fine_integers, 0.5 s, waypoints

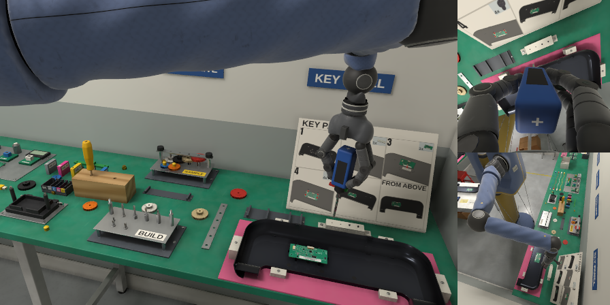R 722 -708 209, -1 -1 -100, -34 -94 1, 36, tips 0 -28 176, 15 30 178, -15 30 178. Base. Camera -143 -681 680, 84 29 -45, 33 -94 2
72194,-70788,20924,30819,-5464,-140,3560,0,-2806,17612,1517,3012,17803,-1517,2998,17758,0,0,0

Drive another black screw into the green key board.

77236,-75669,17939,30747,-5442,-2,2072,0,-57,16528,1517,737,17119,-1517,817,17095,-3,4,1
